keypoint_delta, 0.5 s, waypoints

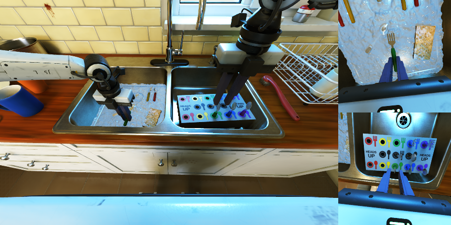R 177 272 264, -1 100 0, 100 1 -3, 26. L -198 434 308, 2 100 4, 99 -1 -10, 12. Base. Head 0 52. Camera 489, 0 79 62, 100 0 0

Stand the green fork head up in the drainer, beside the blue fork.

R481453537433474487429501484 L510411502543482539577484558 B500500500
